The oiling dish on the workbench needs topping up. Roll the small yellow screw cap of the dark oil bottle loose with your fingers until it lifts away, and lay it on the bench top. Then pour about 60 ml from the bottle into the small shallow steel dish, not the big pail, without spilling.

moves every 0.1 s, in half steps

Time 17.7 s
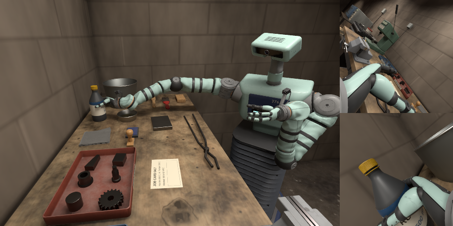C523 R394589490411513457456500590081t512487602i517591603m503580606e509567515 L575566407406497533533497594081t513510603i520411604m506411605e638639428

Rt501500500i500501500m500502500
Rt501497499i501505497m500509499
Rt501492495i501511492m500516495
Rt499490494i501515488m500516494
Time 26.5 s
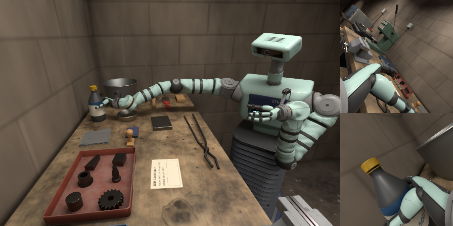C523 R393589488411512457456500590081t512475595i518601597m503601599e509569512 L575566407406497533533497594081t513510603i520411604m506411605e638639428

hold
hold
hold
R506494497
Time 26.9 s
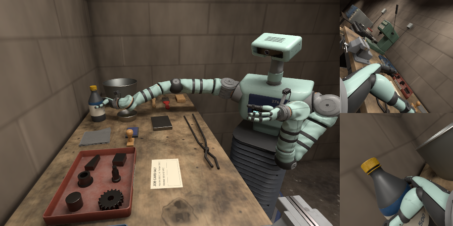C523 R393588488411512457456500590081t513478597i518601597m503601599e509569512 L575566407406497533533497594081t513510603i520411604m506411605e638639428

Rt500503502i500495503m500495503
hold
Rt500503502i500495503m500495503
Rt500504502i500496503m500495503
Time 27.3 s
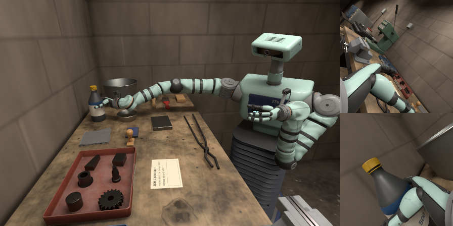C523 R393588487411512457456500590081t513481599i518596600m503595602e509569512 L575566407406497533533497594081t513510603i520411604m506411605e638639428

Ri500496503m500496503
Rt500503501i500495503m500495503
Rt500502501i500499500m500495502
Rt500503502m500494501
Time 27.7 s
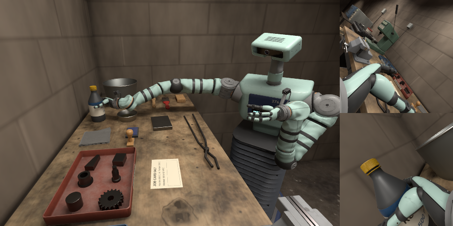C523 R393588487411512457456500590081t513484601i518592603m503590605e509569512 L575566407406497533533497594081t513510603i520411604m506411605e638639428

Rt500503502m500495500
Rt500505503m500495500
Rt500507503m500495500
Rt500502500m500495500
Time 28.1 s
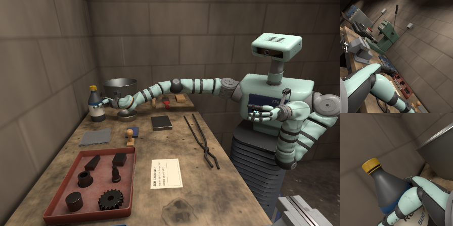C523 R393588487411512457456500590081t512488603i518594602m503584605e509569512 L575566407406497533533497594081t513510603i520411604m506411605e639639428

Rt500502501m500499500
Rt500519504i500488504m500493501
Rt501540503i499476505m500487500
Rt502554496i499467503m500481498
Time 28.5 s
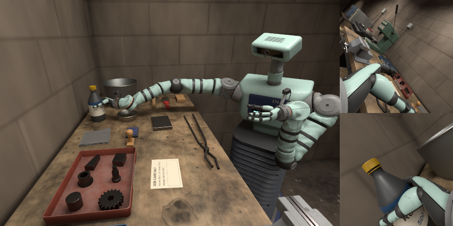C523 R393588487411512457456500590077t513496605i517588603m503583606e509569512 L575566407406497533533497594081t513510603i520411604m506411605e638639428

Rm500479498
Rt502547495m500478498
Rm500477498
hold
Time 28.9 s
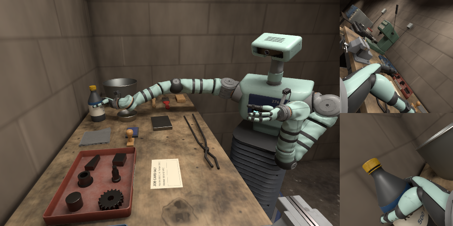C523 R393588487411512457456500590072t513500605i517586603m503583606e509569512 L575566407406497533533497594081t513510603i520411604m506411605e638639428

hold
hold
R509480501 Lt500496501i500505501m500505500
R514462499500498500500
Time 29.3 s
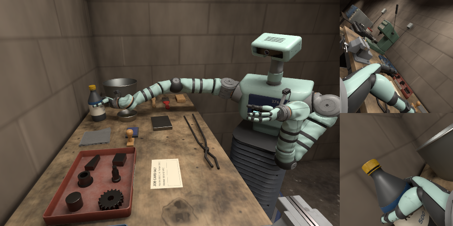C523 R393586487411512457456500590071t512501605i517586603m503583606e509568512 L574566407406497533533497594081t513508604i520414605m505413605e638639428

R528438496500496500500 Lt500496501
R544424489500496500500
R567434477500492500500
R586454464500490500500
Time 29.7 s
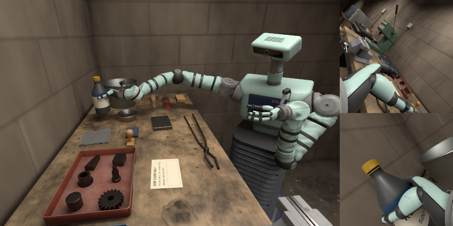C523 R402575484412512454453500588071t511501605i517586603m503583606e511558524 L575566407406497533533498594078t513506604i520416605m505415605e639639428

R594472458500490500500
R596482454500488500500
R597486453500488500500 L499492495498502496500e494492478
R597486453500488500500 L495486488493504491500e488480453
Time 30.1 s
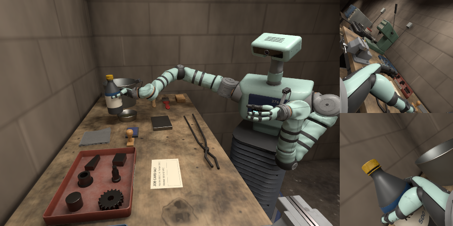C523 R425571473417512446446500584071t511501605i517586603m503583606e515553535 L574565406406499534534498594078t513506604i520416605m505415605e638638426

R596488452500488500500 L492480479489504484500e482466427
R595488449500488500500 L487474471484506479500e478450406
R595492444500488500500 L485468466482508475500e482438397
R591494440500488500500 L484466465481508473500e489426396
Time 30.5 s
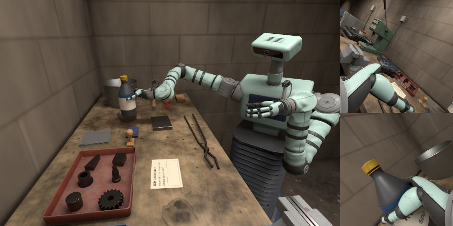C523 R446570462422512439439500579071t511501605i517586603m503583606e517552538 L570561400410520538539503592078t513506604i520416605m505415605e634628407

R588494438500486500500 L482464464479508472500e499420400
R587498435500486500500 L482464464480508474500e508416407
R585498434499486502500 L484464465480508474500e511414418
R586498432500484500500 L484464465481508473500e503416439
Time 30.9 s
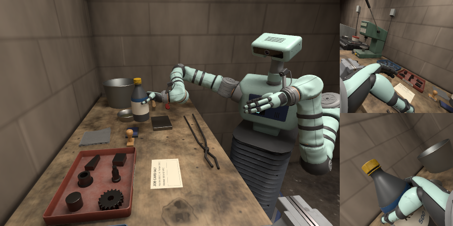C523 R464570447428512431431500572071t511501605i517586603m503583606e515551532 L565554391419544539546508588078t513506604i520416605m505415605e635610386

R586498432500484500500 L481464466481510473500
R585498434500486500500t504542495i500472502e489492436 L481466466480510474500
R584500431500486500500e489494431 L481466466478508473500
R584498431500486500500 L480466467478508473500
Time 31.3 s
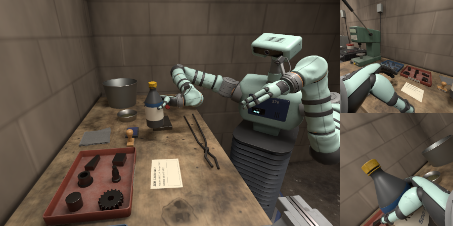C523 R483571432436512424424500564071t511500605i517585603m503583606e512550520 L561548383433565536554510583078t513506604i520416605m505415605e633591379

R585498434500486500500 L480468467480508474500
R585498434500486500500 L480468467480508474500
R583498433500484500500 L479468469481508473500
R582498432500484500500 L479468469478508473500
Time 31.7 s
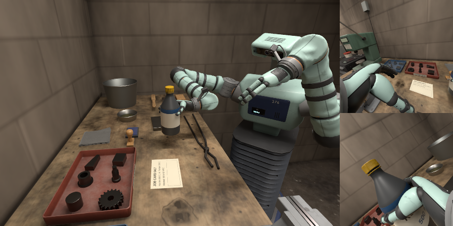C523 R501571417445512418417500556071t511500605i517585603m503583606e512551504 L556541375451582529562509578078t513506604i520416605m505415605e630574378

R579498428500486500500 L479470469478510473500
R575500423500486500500e519504412 L479474472478510473500
R573498422500486500500e527498414 L481480473478508473500
R572496424500484500500 L482488475478508473500
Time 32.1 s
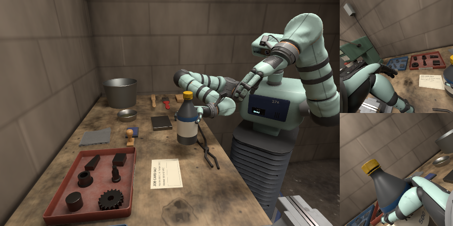C523 R517572399453512412412500547071t511500605i517585603m503583606e516551485 L552537368472594519570506572078t513506604i520416605m505415605e626557383

R572498424500484500500 L484498484478508473500
R571498423500486500500 L488510488477508475500
R571498423500486500500 L492520493479508476500
R571498423500484500500 L497526498481506477500
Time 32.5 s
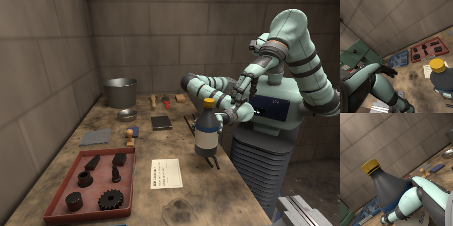C523 R531573384461512409408500539071t511500605i517585603m503583606e525553468 L550539365490599508574502567078t513506604i520416605m505415605e623548390

R570500425500484500500 L499524502485506482500
R569504427500484500500 L501516503491504488500
R561518436499484502500 L502506504
R548534449499486502500 L504500505498500499500
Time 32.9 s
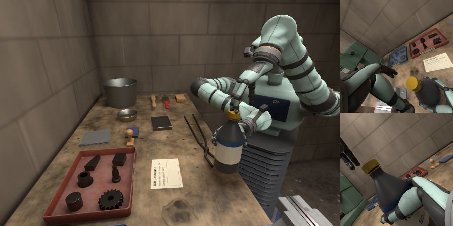C523 R547577365473512404404500527071t511500605i517585603m503583606e535556455 L549543364500600500576500565078t513506604i520416605m505415605e621548391

R533536468500490500500
R516530484500494500500
R505516496
hold
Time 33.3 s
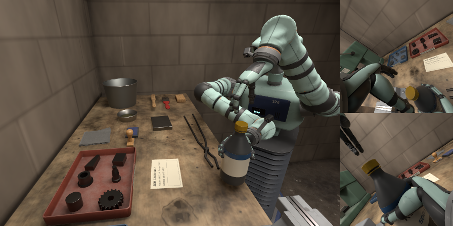C523 R550583362476512404403500524071t511500605i517585603m503583606e539560451 L549543364500600500576500565078t513506604i520416605m505415605e621548391

hold
R502496504
hold
hold
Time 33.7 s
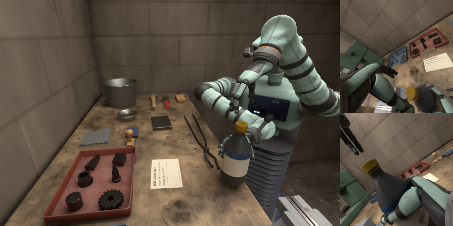C523 R550583362476512404403500524071t511500605i517585603m503583606e539560451 L549543364500600500576500565078t513506604i520416605m505415605e621548391

R501496503 L504496505
R500496504 L507496509
R500496504
hold
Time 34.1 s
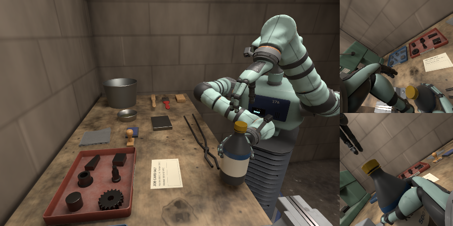C523 R550583362476512404403500524071t511500605i517585603m503583606e539560451 L550543365500600500576500565078t513506604i520416605m505415605e621549391

hold
R498506503496498500500
R497516505493498500500
R498518503496500500500 L502506504
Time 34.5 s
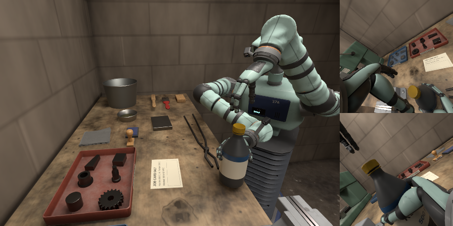C523 R549586362477509403403501523071t511500605i517585603m503583606e538562452 L550543365500600500576500565078t513506604i520416605m505415605e621549391

R501516503497500501500 L502516504
R501512503 L503528502
R501508503t505542496i499473502m501477498 L503532502
R501504503 L502528504
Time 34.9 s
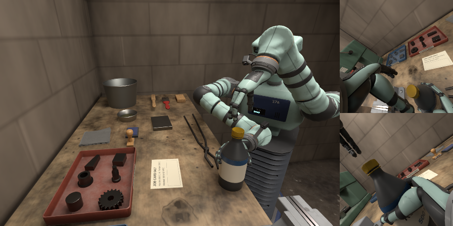C523 R549588362477507403403500523071t512500605i518585603m503583606e538564451 L550550364500600500576500565078t513506604i520416605m505415605e621555389

R502504504 L502520504
R501506503 L502510504
R502506501
hold
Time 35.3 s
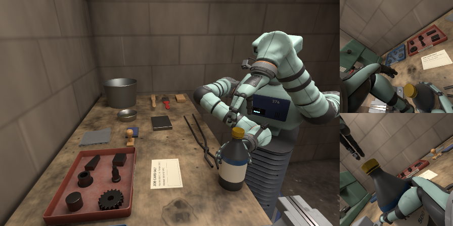C523 R549589362477508403403500523071t514500605i518585603m504582606e538564451 L550552365500600500576500565078t513506604i520416605m505415605e621558388

hold
hold
hold
L503496499
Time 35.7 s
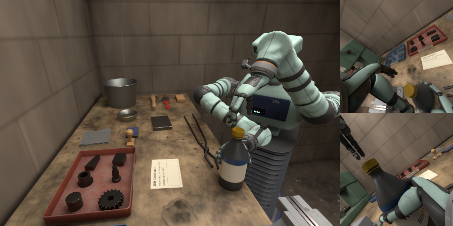C523 R549589362477508403403500523071t514500605i518585603m504582606e538564451 L550552365500600500576500565078t513506604i520416605m505415605e621558388

hold
Rt501542496
hold
hold
